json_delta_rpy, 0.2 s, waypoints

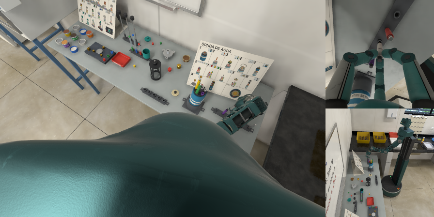R 494 -326 919, 0 0 -100, -95 31 0, 9, tips 0 -13 152, 12 7 152, -10 6 152. Base. Head 15 67. Camera 87 14 1688, 38 10 -92, 25 -97 0

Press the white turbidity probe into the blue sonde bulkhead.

{"arm": {"position": {"x": -0.1, "y": 8.9, "z": 36.5}, "rotation": {"roll": 0.0, "pitch": 0.0, "yaw": 2.1}, "grip": 0.12, "thumb": {"thumb_x": 0.0, "thumb_y": 23.4, "thumb_z": -14.9}, "index": {"index_x": -28.9, "index_y": -16.4, "index_z": -22.9}, "middle": {"middle_x": 29.4, "middle_y": -17.5, "middle_z": -24.9}}}
